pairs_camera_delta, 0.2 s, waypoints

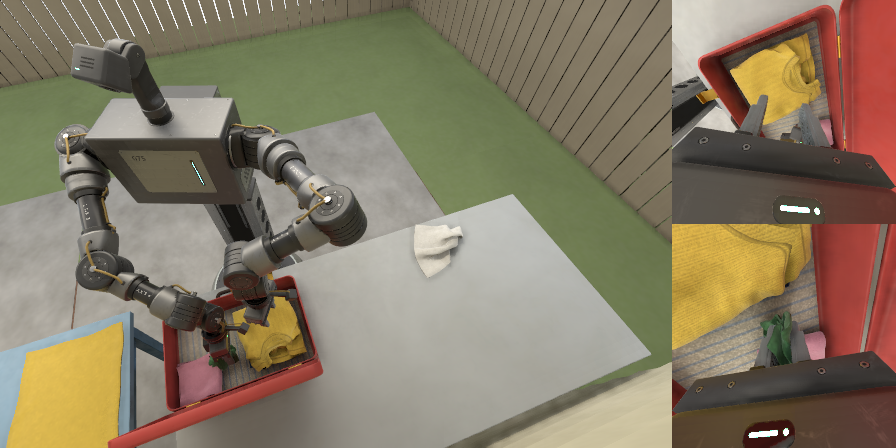R -331 419 1040, 13 79 60, 30 55 -78, 16. L -192 256 943, 3 57 82, -21 81 -55, 44. Base. Camera 1146, -3 -57 -82

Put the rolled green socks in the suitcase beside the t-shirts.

R: position x=+5 y=+16 z=+1 rotation rx=-1.0 ry=+0.2 rz=-0.1 grip=-1 | L: position x=+0 y=+0 z=+0 | base forward=+0 left=+0 turn_left=+0.0
